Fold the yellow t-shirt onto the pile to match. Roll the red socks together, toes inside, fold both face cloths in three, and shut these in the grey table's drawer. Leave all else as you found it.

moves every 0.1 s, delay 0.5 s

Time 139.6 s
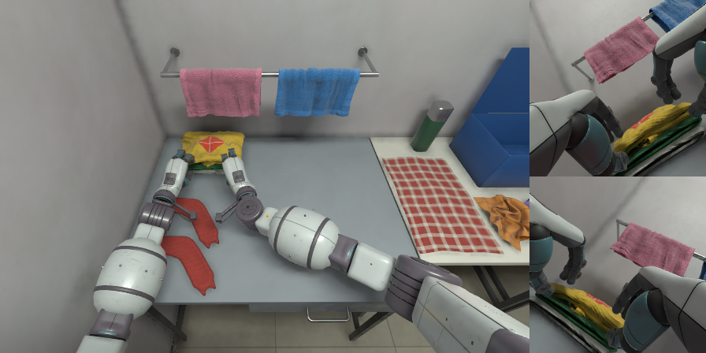C549 R465673412476559577483419556027t522534653i530582654m506582654e578640293 L428673412506559581496581441026t521466653i530419654m506419654e413660240 E500549

hold
hold
hold
B497498500
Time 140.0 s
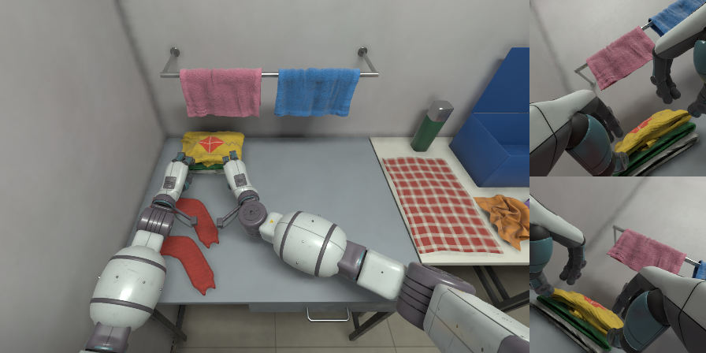C549 R467669406476559577483419556027t522534653i530582654m506582654e583641290 L430669406506559581496581441026t521466653i530419654m506419654e413660234 E500549

B489494500
B476488500
B463482500
B452476501
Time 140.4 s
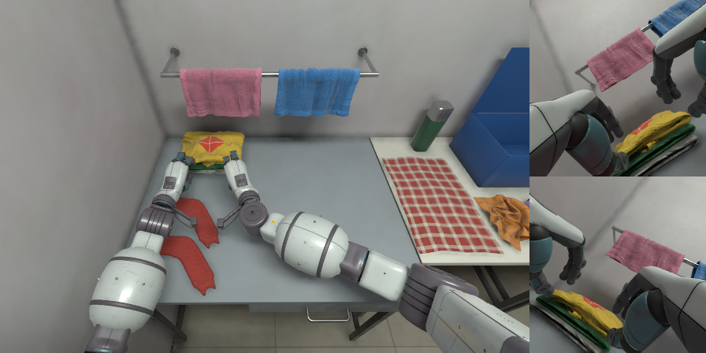C549 R468669405476559577483419556027t522534653i530582654m506582654e584641290 L430669405506559581496581441026t521466653i530419654m506419654e413660233 E500549

B445472501
B441470501
B440470500
B442471500
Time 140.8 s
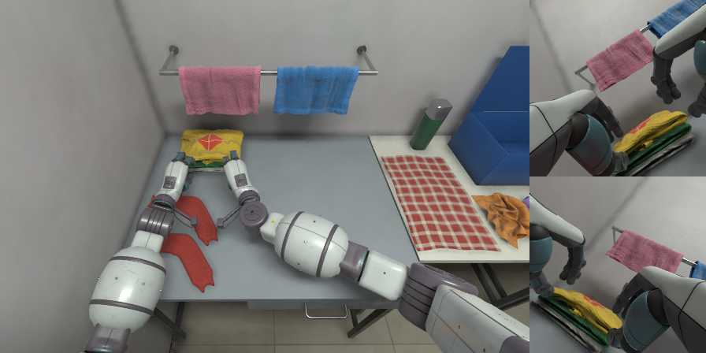C549 R468670405476559577483419557027t522534653i530582654m506582654e584641288 L431670404506559580496581441026t521466653i530419654m506419654e414660231 E500549

B448474500
B457479501
B469484501
B481490500
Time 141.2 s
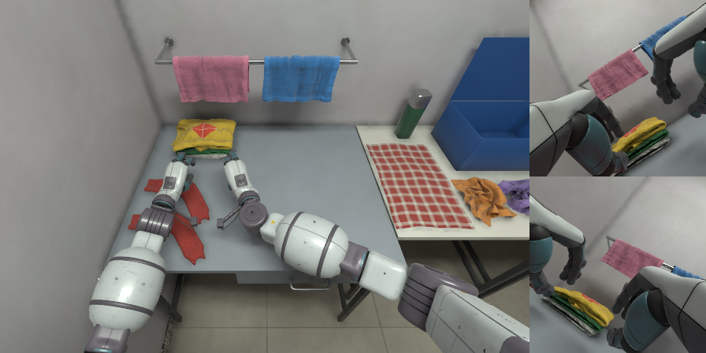C549 R468669405476559577483419556027t522534653i530582654m506582654e584641290 L430669405506559581496581441026t521466653i530419654m506419654e413660234 E500549

hold
hold
hold
hold
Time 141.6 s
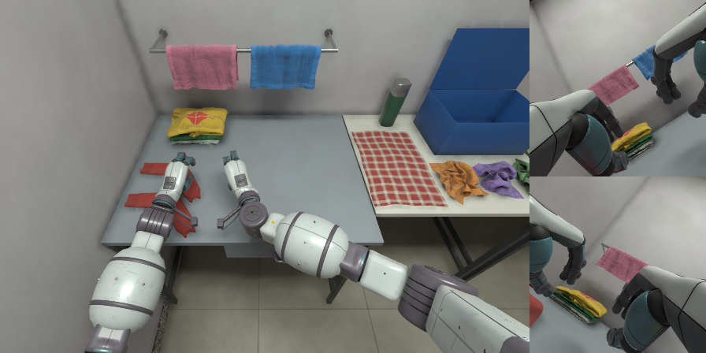C549 R467668406476558578483419556027t522534653i530582654m506582654e583641291 L430668406506558581496581442026t521466653i530419654m506419654e413661235 E500549

hold
hold
hold
hold
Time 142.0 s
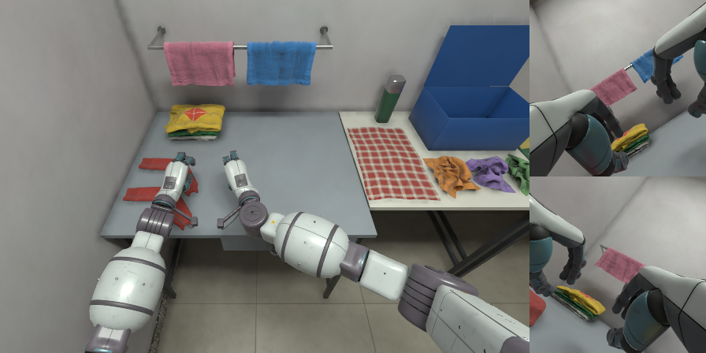C549 R468668406476559577483419556027t522534653i530582654m506582654e583641290 L430669405505559581496581441026t521466653i530419654m506419654e413660234 E500549

hold
hold
hold
B502497506
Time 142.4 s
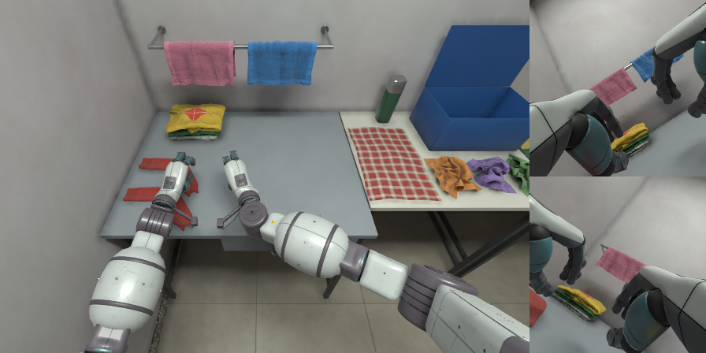C549 R468669406476559577483419556027t522534653i530582654m506582654e584641290 L430669405506559581496581441026t521466653i530419654m506419654e413660234 E500549

B506491518
B511483533
B516476547
B520470557
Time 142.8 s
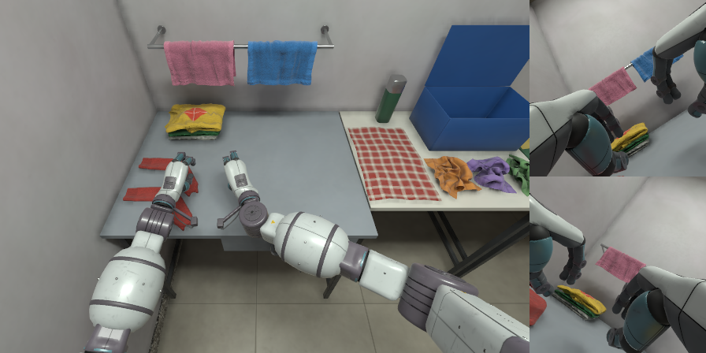C549 R468669405476559577483419556027t522534653i530582654m506582654e584641290 L430669405506559581496581441026t521466653i530419654m506419654e413660233 E500549

B523467564
B524466567
B523467566
B521470560
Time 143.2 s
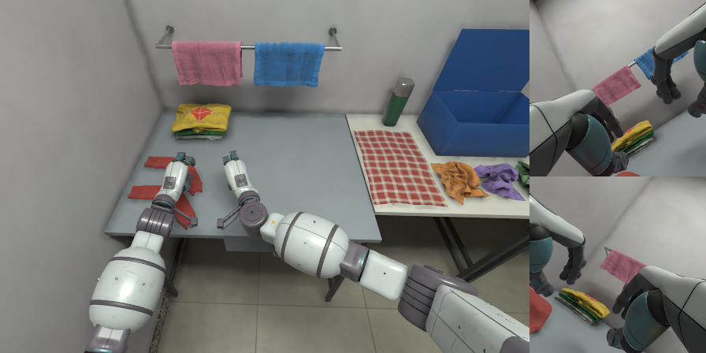C549 R468669406476559577482419556027t522534653i530582654m506582654e585641290 L431669405506559581496581441026t521466653i530419654m506419654e414660234 E500549

B517475551
B513481538
B507488523
hold
